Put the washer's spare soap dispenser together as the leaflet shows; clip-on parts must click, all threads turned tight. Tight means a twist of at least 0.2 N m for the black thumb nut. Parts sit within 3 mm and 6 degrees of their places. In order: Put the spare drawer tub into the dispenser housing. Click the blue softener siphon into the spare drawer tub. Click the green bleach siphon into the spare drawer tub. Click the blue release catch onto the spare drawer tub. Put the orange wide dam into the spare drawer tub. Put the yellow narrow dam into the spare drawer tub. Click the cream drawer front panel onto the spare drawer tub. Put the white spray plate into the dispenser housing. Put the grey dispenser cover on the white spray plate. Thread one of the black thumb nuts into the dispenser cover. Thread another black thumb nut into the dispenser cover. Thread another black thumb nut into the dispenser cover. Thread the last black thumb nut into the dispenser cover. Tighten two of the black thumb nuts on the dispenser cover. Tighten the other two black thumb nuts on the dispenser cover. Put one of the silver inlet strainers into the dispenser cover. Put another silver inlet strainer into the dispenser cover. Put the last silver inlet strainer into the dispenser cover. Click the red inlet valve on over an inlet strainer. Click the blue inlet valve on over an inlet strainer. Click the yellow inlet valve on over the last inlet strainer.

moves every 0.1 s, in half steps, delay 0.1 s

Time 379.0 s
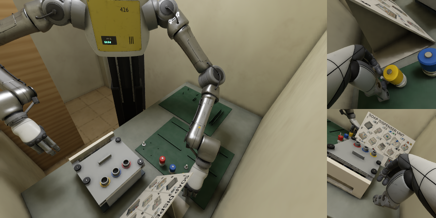C542 R396640338522598499574483435034t515526634i525576635m506575635r489543571e306568413 L542680316501600499548500588009t517467622i519431623m507453580r489456571e569594417

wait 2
Lt501497500i500503500
Lt501496500i500505500
Lt501496500
Lt500496500i500505500
Lt501496500i501505500
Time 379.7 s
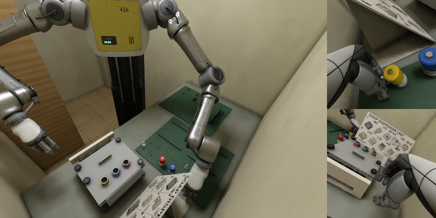C542 R396640338522598499574483435034t515526634i525576635m506575635r489543571e306568413 L542680316501600499548500588003t517463622i519435624m507453580r489456571e569594417

Lt501496500i501505500
Lt501496500i501505500
Lt499500500i500501499
Lt500497499i500503498m500500499r500500499
L499496502t501494497i501506496m500500497r500500497
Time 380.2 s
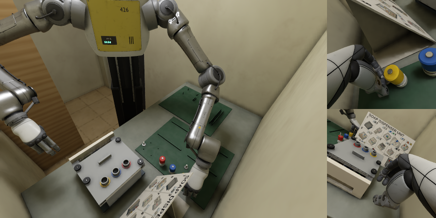C542 R396640338522598499574483435034t515526634i525576635m506575635r489543571e306568413 L542680316501600499548500588000t518460622i519440624m507453580r489456571e569594417

L499488502t501493497i501507496m500500496
L501474503t500494498r500500497
L501446503t500494498m500500497r500500497
L502416507t500496499i501504499m500500497r500500497
L505396521500496500500t500497499i501503499m500500497r500500497
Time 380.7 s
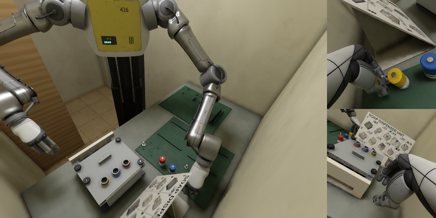C542 R396640338522598499574483435034t515526634i525576635m506575635r489543571e306568413 L542672316501600499548500588000t518459621i519441623m507453575r489456566e574591419

L504390540502492501500t500496499i501504499m500500497r500499497
L477394564502488501500t500495499i500505498m500500497r500499497
L441408578502484501500t500494498i500506497m500500497
L402438564502480501500t500493498i501507497m500499497r500499498
L374468541502478501500t500494498
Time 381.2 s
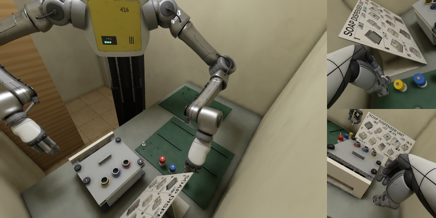C542 R396640339522598499574483435034t515526634i525576635m506575635r489543571e306568413 L535646329502600499539500592000t518458622i519441623m507453570r489455562e583588432

L359490520504476501500t500493498m500499498r500499499
L355498508504478501500t500493498i501507497m500499499r500499499
L356498501502480501500
L359498498500484500500e396550442
L366500497500488500500e398536443
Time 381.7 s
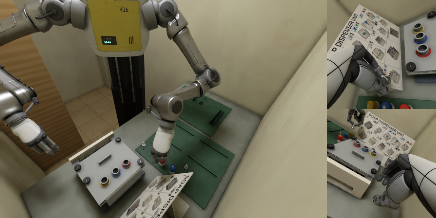C542 R396641338522598499574483435034t515526634i525576635m506575635r489543571e306569413 L498643333500600501519499598000t518458622i519441624m507451568r489454560e559605421

L377500495e405524447
L407500496500498500500t500493497e427514461
L441502498
L472512500
L493516502t500496498i501505497
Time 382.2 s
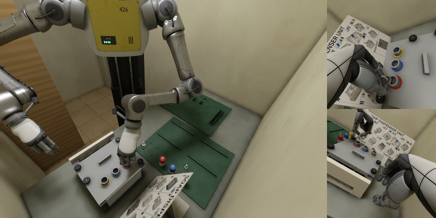C542 R396641338522598499574483435034t515526634i525576635m506575635r489543571e306569413 L472644331501600502515498599000t518458622i519441624m507451568r489454560e543610412

R503498503 L501512503t500498499i501503498m500500501r500500501
Lt500498500i501502499m500501502r500501502
Lt500497500i501503499
Lt500496499i500504498r499500500
Lt500496499i500505498m500499499r500499499
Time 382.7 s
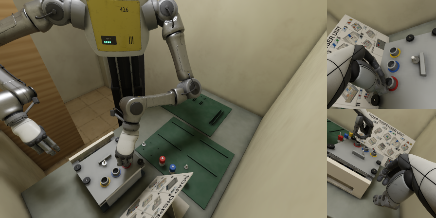C542 R396641338522598499574483435034t515526634i525576635m506575635r489543571e306569413 L472647331501600501515499599000t519456621i520443623m507452569r489455562e542610413

Lt500495498i501506497
L503498503497500501500t500497499i501504498m500499498r500499498
L502494505488500502500t500499500i500501500m500500501r499500500
L503492508480500503500t500500501m500501503r500501502
L506494507477500504500t500499500m500501504r500502503
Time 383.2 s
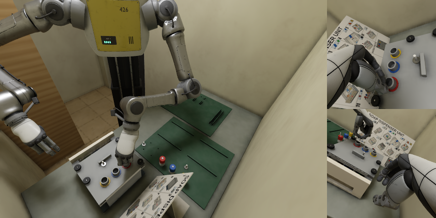C542 R396641338522598499574483435034t515526634i525576635m506575635r489543571e306569413 L472646331500600496515504599000t519456622i520443623m507451569r488454561e543612416

L506498507476500506500r501501503
Lm500500502
Lt500498499i500503499r500500502
hold
Lm500500501
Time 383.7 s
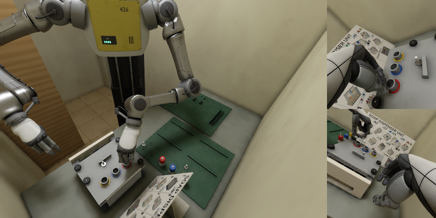C542 R396641339522598499574483435034t515526634i525576635m506575635r489543571e306569413 L473646331497599484515517597000t519456622i519443624m507452572r489455565e545614421

L497498503500502500500t500499500i500502499
L488498502503508499500t499503500i499497500m500500502r500501502
L466498499505520498500t499509500i499491500m499499504r500501505
L431498494512538496500t498510500i498489500m499499504r500501505
L408496494516552493500i499492500m500500502r500501504
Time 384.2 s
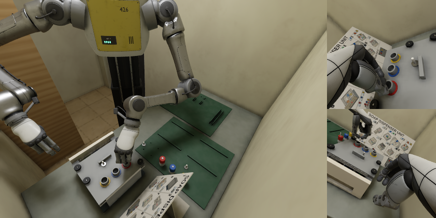C542 R396640339522598499574483435034t515526634i525576635m506575635r489543571e306569413 L467646331497599487525513596001t518462622i519437624m507452576r489456569e543611415

L406496493516558491500m500500502
L424496496514550492500m500500502
L455496500509532495500m500500502e484456447
L484496502504516500500e496474473
Lm500501501
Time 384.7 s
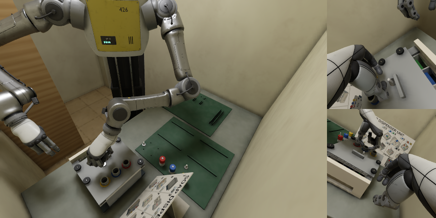C542 R396641338522598499574483435034t515526634i525576635m506575635r489543571e306569413 L448646329502600499561500579009t517467622i518431624m507452579r489457572e538600399

Lm500501501
L501498503500500500500
hold
hold
hold
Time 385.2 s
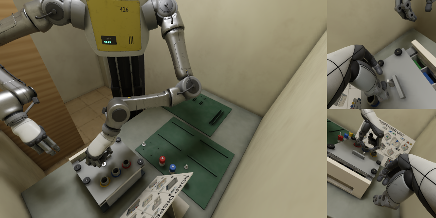C542 R396641338522598499574483435034t515526634i525576635m506575635r489543571e306569413 L448646329501600499562500578009t517467622i518431624m507453580r489457572e538600398

L503504503
L502512505500502500500
L500524504
L501532503
L502528501
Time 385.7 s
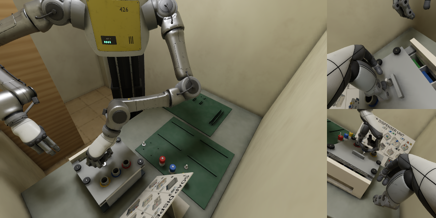C542 R396641338522598499574483435034t515526634i525576635m506575635r489543571e306569413 L448650330501600500563500578009t517467622i518431624m507453580r489457572e537601400

L501518503
hold
L501500503
hold
hold
Lt500499500i500502500
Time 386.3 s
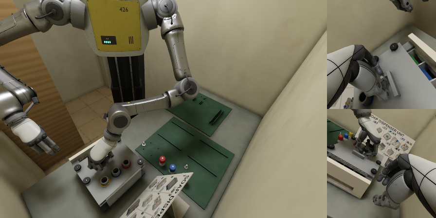C542 R396641338522598499574483435034t515526634i525576635m506575635r489543571e306569413 L448653330501600499563500578009t517467622i518431624m507453580r489457572e536602400

Lt501496500i501505500
hold
Lt501496500i501505500
Lt501496500i500505500
Lt501496500i500505500
Lt500496500i500505500
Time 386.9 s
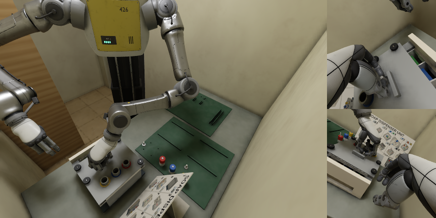C542 R396641338522598499574483435034t515526634i525576635m506575635r489543571e306569413 L448653330501600499563500578000t518461622i519439624m507453580r489457572e536602400

L501496503t499500500i500501499
L503486503t500497499i501503498m500500499r500499499
L503474503500498500500t500494498i501506497m500500497r500500497
L502458501500492500500t500492497i501507496m500500496r500500497
L507452498502484501500t500493497r500500497
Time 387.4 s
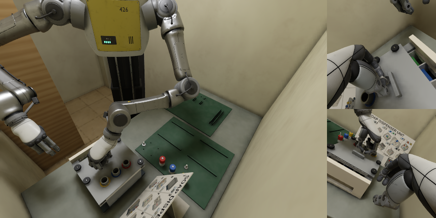C542 R396641338522598499574483435034t515526634i525576635m506575635r489543571e306569413 L448650330501600500562500579000t518460622i519441623m507453578r489457570e537601400

L523464492502468501500t500493498i501507497m500500497r500500497
L541484482502450501500t500493498m500500497r500500497
L558498473502444501500t500493498m500500497r500500497
L567504471502448501500t500493498m500500497r500499497
L554512476501462498500e498508506
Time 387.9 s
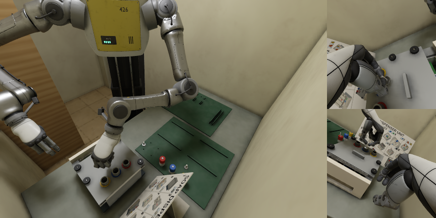C542 R396641338522598499574483435034t515526634i525576635m506575635r489543571e306569413 L458644325499600502529499596000t518459622i519441624m507453573r489456565e535605403

L534518485501478498500t500493497m500500497r500499497
L515512495
Lt500493497m500499498r500499498
hold
L501498503498500499500t500493498m500499498r500498499
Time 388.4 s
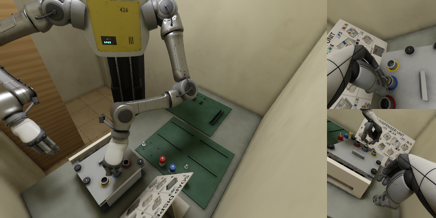C542 R396641338522598499574483435034t515526634i525576635m506575635r489543571e306569413 L463647322499600502516498599000t518459622i519441624m507452569r489455561e535606404

hold
hold
L503500503490500503500
L503500503483500506500
L505502504487500506500
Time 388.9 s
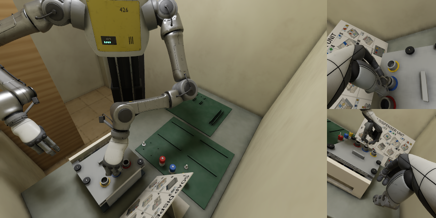C542 R396641338522598499574483435034t515526634i525576635m506575635r489543571e306569413 L464647322499600498515503599000t518459622i519441624m507452567r489453560e536608406

L503504503495500502500
L501508503
L499512502
L501514503
L501514503
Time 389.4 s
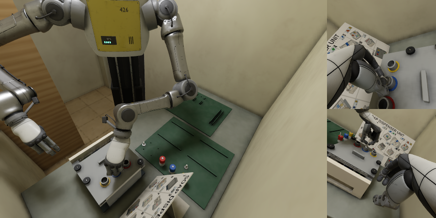C542 R396641338522598499574483435034t515526634i525576635m506575635r489543571e306569413 L464649321497600494515507599000t518459622i519441624m507452567r489453560e536609408

L501512503
L501510503
L503508503
L503506503
hold
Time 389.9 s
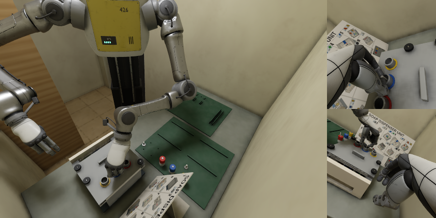C542 R396641338522598499574483435034t515526634i525576635m506575635r489543571e306569413 L464652322497600494515507599000t518459622i519441624m507452567r489453560e536610409

Lt500493498
Lt500494498
Lt500494498
Lt500495498i501506497
Lt500498499i500502499
Lt500501500i500499500
hold
Lt500501500i500499500
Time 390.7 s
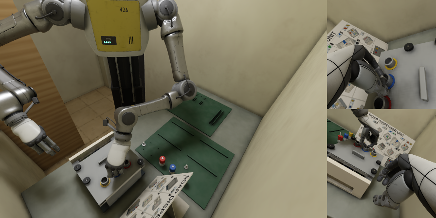C542 R396641338522598499574483435034t515526634i525576635m506575635r489543571e306569413 L464652321497600494515507599000t518459621i519440624m507452567r489453560e536610409

Lt500501500i500499500
Lt499504501i499497500
Lt499508501i499491500m500501504r500501503
L501498503t498511501i499490500m500501506r500503506
L502488501t498511501i499491500m499500507r500503507
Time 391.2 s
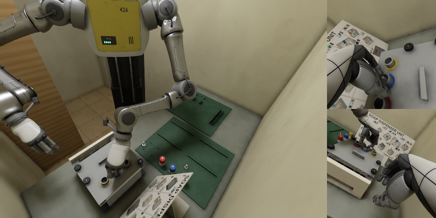C542 R396641338522598499574483435034t515526634i525576635m506575635r489543571e306569413 L464652322497600494515507599007t517465621i518432623m507453571r489455563e536610409

L506476502i499496500m499500507r500502507
L523474507500496500500t500501500i500501500m500500506
L546482514500492500500t500496500i500503500r500500503e532494511
L585492525503486499500m500500502e553496529
L618496534505480498500e570498545
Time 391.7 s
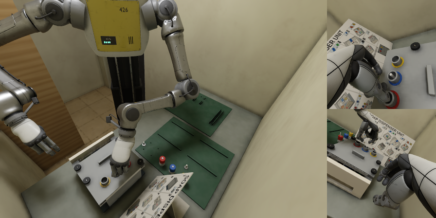C542 R396641338522598499574483435034t515526634i525576635m506575635r489543571e306569413 L473648324498600494510506599011t516469622i518430623m507453579r489457571e543609412

L637500539505478498500e579496557
L645502540505476498500t500499500m500500501e579492561
L650508540505476498500e577488567
L647520541505476498500e572486569
L647548541505480498500e563488574
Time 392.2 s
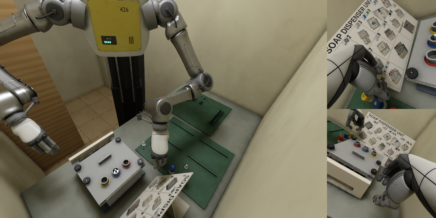C542 R396641338522598499574483435034t515526634i525576635m506575635r489543571e306569413 L511650334500600498488502599010t517467622i518430623m507453580r489457571e564607430

L644578539505484498500e552490576
L632592537503490499500e539492571
L612588531e527494558
L575562523
L540534514
